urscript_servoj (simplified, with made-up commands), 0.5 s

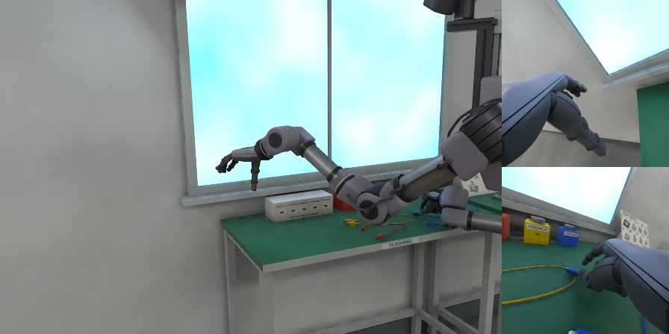R joints -27 7 118 -54 -61 97, 356 -413 17, 49 -24 -84, 26 -88 40, 0, tips 24 57 117, 24 88 126, 5 36 72, -11 33 67, -26 31 62. L joints 47 -13 78 -14 -65 3, 749 173 234, 40 0 -91, -91 0 -40, 96, tips 15 12 123, 26 -105 124, 5 -106 125, -16 -106 122, -40 -102 103. Torso joints 355. Base. Camera -129 1209 555, 61 -76 -21, -78 -62 -4
right: servoj([-0.4681, 0.1156, 2.0660, -0.9385, -1.0576, 1.6849])
right: rq_move(255)
right: set_thumb([0.024, 0.057, 0.117])
right: set_index([0.024, 0.088, 0.126])
right: set_middle([0.005, 0.036, 0.072])
right: set_ring([-0.011, 0.033, 0.067])
right: set_little([-0.026, 0.031, 0.062])
left: servoj([0.8164, -0.2267, 1.3696, -0.2428, -1.1299, 0.0477])
left: rq_move(0)
left: set_thumb([0.015, 0.012, 0.123])
left: set_index([0.026, -0.105, 0.124])
left: set_middle([0.005, -0.106, 0.125])
left: set_ring([-0.016, -0.106, 0.122])
left: set_little([-0.040, -0.102, 0.103])
set_torso([0.355])
set_base([0.000, 0.000, 0.0000])

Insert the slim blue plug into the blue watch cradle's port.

right: servoj([-0.4892, 0.1246, 2.0362, -0.9761, -0.9996, 1.7402])
right: set_middle([0.005, 0.037, 0.072])
right: set_ring([-0.011, 0.032, 0.067])
right: set_little([-0.025, 0.031, 0.062])
set_base([0.000, 0.000, 0.0001])
